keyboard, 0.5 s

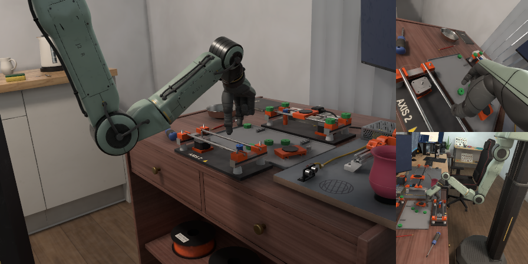R 93 313 1066, -5 100 3, 46 -1 89, 42, tips 19 13 149, 19 96 150, 8 52 90, -13 48 79. Base. Camera 412, -2 30 96, 100 6 0

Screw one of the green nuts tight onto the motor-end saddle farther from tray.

> d44 f1 w31 k1 q16 l3 x16 thumb 0 7 -1 index 0 -10 -1
